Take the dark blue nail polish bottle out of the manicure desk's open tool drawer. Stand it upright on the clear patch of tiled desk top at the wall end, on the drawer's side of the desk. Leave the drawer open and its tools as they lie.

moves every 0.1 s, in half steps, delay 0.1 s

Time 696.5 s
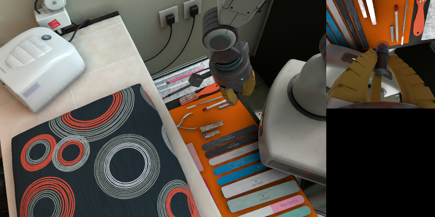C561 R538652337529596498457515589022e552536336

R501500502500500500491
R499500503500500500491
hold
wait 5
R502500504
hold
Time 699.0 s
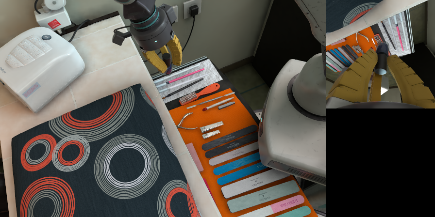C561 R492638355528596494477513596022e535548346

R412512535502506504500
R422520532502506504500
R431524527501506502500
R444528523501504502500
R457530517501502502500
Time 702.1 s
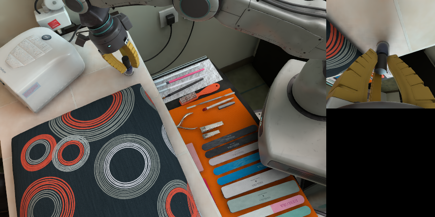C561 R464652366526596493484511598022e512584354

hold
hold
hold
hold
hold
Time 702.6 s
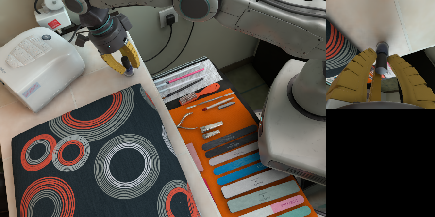C561 R464652366526596493484511598030e512584354

hold
hold
R503496501500500500519
R503482501500500504500
R503466501502500508500
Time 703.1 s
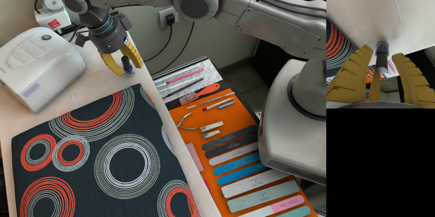C561 R464650366525597494483511598056e512582353

R509450500504500512500
R519438497504500518500
R530436494504500522500
R540442491505500524500
R547450490505500524500
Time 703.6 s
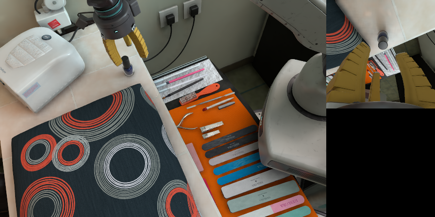C561 R469637365510599497482504598060e523562351

R550456489505500524500
R550466489505500520500
R542476490504500516500
R529486495503500510500
R513496498500500504500
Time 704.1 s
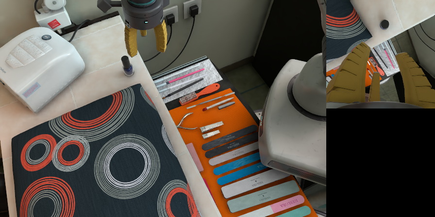C561 R481627361490600503482496598060e544541345

R503500501
hold
hold
hold
hold
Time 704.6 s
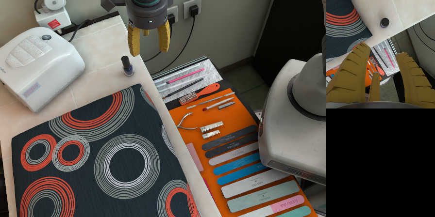C561 R481627361489599503482495598060e547539345

hold
hold
hold
hold
hold
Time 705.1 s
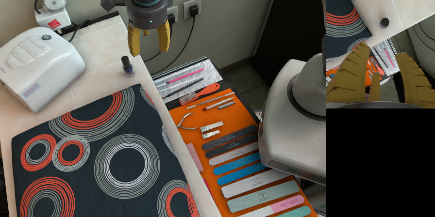C561 R481627361490599503482495598060e547539345

done
